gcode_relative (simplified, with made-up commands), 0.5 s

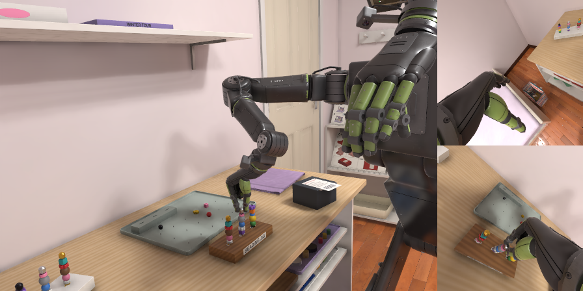R 414 -256 115, 0 0 -100, 33 -94 0, 0, tips 7 35 125, 22 53 126, 7 44 71, -10 41 63, -21 41 57. L 509 228 403, 0 0 -100, -100 0 0, 96, tips 15 12 123, 21 -106 124, 4 -106 125, -13 -107 122, -28 -104 102. Base. Camera 933 502 511, -51 -83 -22, -84 53 -7

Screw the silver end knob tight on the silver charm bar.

T1 M100 (thumb) 4.1 1.2 -1.4
T1 M100 (index) -1.8 0.2 -0.3
